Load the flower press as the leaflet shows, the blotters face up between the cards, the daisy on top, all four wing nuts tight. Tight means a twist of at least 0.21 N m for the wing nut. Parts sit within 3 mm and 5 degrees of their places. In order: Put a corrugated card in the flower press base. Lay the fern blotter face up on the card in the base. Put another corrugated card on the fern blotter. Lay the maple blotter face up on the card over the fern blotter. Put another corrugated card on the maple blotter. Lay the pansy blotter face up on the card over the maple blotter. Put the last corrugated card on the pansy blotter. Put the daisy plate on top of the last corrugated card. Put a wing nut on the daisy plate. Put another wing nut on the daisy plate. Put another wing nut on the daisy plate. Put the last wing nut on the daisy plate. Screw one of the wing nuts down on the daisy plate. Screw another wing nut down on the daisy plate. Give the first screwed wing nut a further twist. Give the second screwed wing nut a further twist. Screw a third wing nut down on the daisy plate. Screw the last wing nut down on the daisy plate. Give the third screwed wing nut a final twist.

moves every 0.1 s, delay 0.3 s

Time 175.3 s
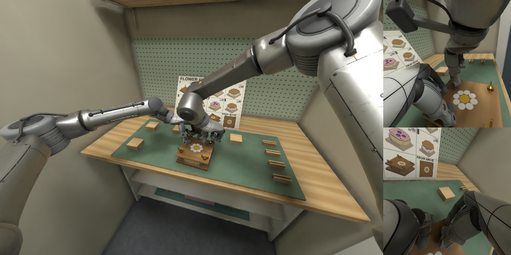C535 R523600363499600506598500522002t517537623i519561622m507549568r489546560e557502316 L504599365536586463410521461012t516470622i518429624m507453580r489456572e393558323 E501534

R500502500502521501500t501505498i500497499m500500501
R499502500501516500500t501507498m500499502r500499502
R500503500501510500500t501510497m500499503r500499503
R501503500500506500500t502512497i500495498m500499503
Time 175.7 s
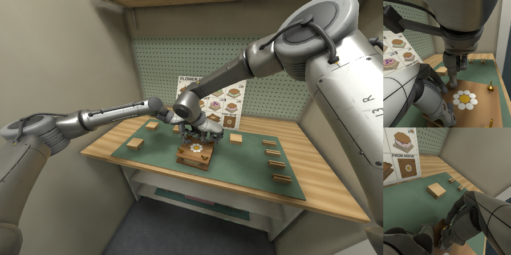C535 R523600363501599511600500493006t517533623i520562623m507549568r489546560e553505318 L503599365536586463410521461012t516470622i518429624m507453580r489456572e393558323 E501534

R501502499i500494498
Rt501514496i500493497r500500501
Rt502514496i501492497
R501502499500500501500t502515495 Lt498509502
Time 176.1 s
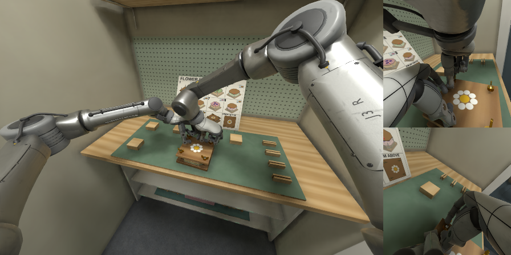C535 R523600363503599511598499481008t516531623i520563623m507548571r489545563e552506318 L504599365536586463410521461012t516469622i518429624m507453580r489456572e393558323 E501534

R501502499500493501500t502516495i501491496 Lm500499500
R501502499499485500500t502517495i501490496m500500499r500500499
R501502499497478500500t502517494i501489495 Lm500500501
R501502500496473500500t502517494i502488495m500501498r500500498 Lt498508503
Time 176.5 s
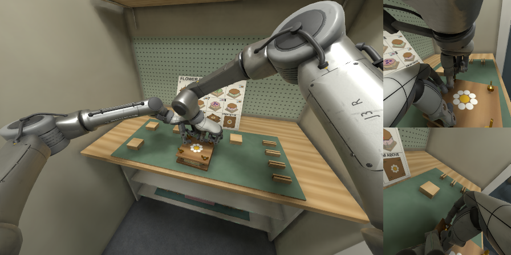C535 R523600363502599511599500485008t516531623i520563623m507547572r489545564e553505318 L504599365536586463410521461012t516470622i518429624m507453580r489456572e393558323 E501534

R502502500497472500500t501516494
R501502500498475500500t501512496i502490496r500501498e512491494
R500502501498484501500t501512496m500500499 Lt498508504
R500502500499493501500t501510497i502492497
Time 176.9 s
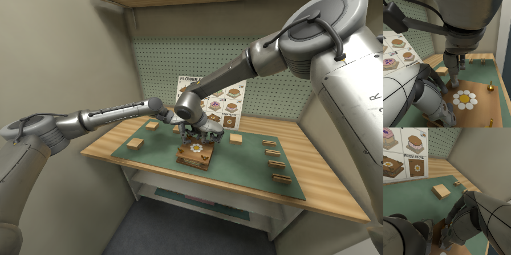C535 R523600363499600507597499523002t517537622i519561622m507548570r489545562e558502316 L503599365536586463410521461013t516470622i518429624m507453580r489456572e393559323 E501534

Rt501509497i501493497m500500499
R500502500500500500500t501508497i501494498m500500499r500500499
Rt500506497i500495498 Lm500501501
Rt500506498
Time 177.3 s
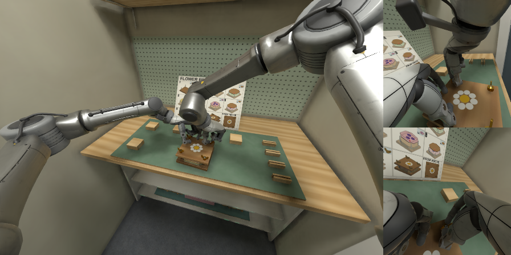C535 R523600363498600505593500538002t517537622i519562622m507548569r489546561e560500315 L504599365536586463410521461012t516469622i518429624m507453580r489456572e393558323 E501534

Rt500505498i500496499
Rt500505498 Lm500500501
Rt501507497i501494498r500500501
Rt501514494i502488494m500500501r500500502
R500502499t502520492i503483491r500500501
Rt502520491
R500502499500501500500t502522491i503481490r500500499
R500502500500506500500t502522490m500500499
R499502501501512500500t502522490i501481489
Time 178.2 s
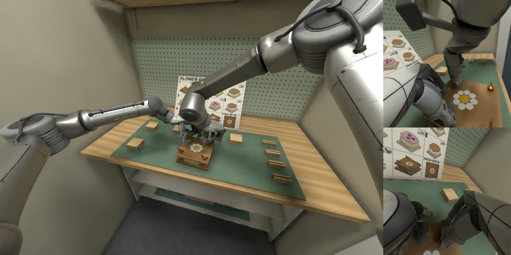C535 R523600362498600505593500538002t517537622i521562622m507548569r489546561e560500315 L504599365536586463410521461012t516469622i518429624m507453580r489456572e393558323 E501534

R499502501501517500500t503522490
R499502501501520501500t503522490
R499502500502518501500t503522489
R499502500502515500500t503522489
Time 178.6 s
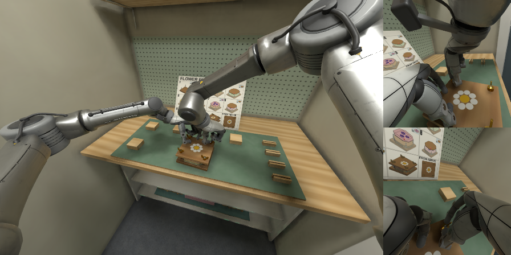C535 R523600362499600506596500526001t517537623i520561623m507548568r489546561e558502316 L504599365536586463410521461012t516469622i518429624m507453580r489456572e393558323 E501534

R499502501500509500500t503523489i503481490
Rt503520491i502484492
Rt502516494i501488495m500500501r500500501
Rt501512495i500491496m500500502r500499502
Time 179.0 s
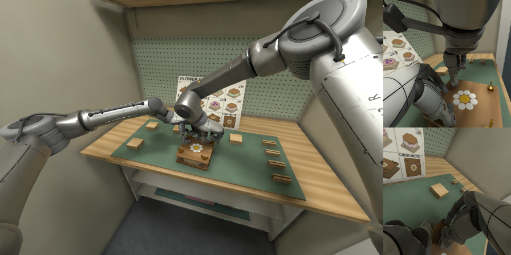C535 R523600362500600508600500504002t517537623i520561622m507548568r489546561e556504317 L503599365536586463410521461012t516469622i518429624m507453580r489456572e393558323 E501534

R500502501500503501500t501508497i499495499m500499503r500499503
R500502501500508501500t501507497i499496499m500499504r500499503e495502501
R499502500500513500500m500499504r500499503
R499502500500511500500
